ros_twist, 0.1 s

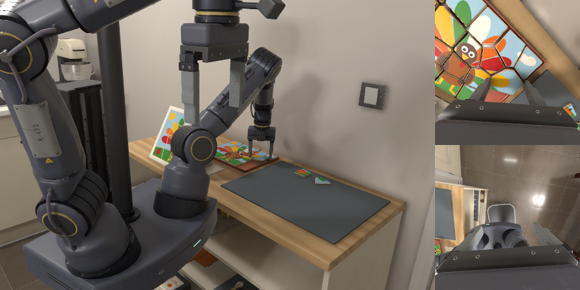R 354 -129 453, 0 0 -100, 0 -100 0, 110. L 49 684 34, 0 0 -100, 93 37 0, 73. Base. Camera 644 -571 587, -51 79 -35, 84 55 2

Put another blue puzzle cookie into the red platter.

right_twist: {linear: {x: 0.000, y: 0.000, z: 0.000}, angular: {x: 0.00, y: 0.00, z: 0.00}}
right_gripper: {position: 0.110}
left_twist: {linear: {x: -0.003, y: 0.007, z: -0.024}, angular: {x: 0.00, y: 0.00, z: 0.00}}
left_gripper: {position: 0.069}
cmd_vel: {linear: {x: 0.000, y: 0.000}, angular: {z: 0.00}}
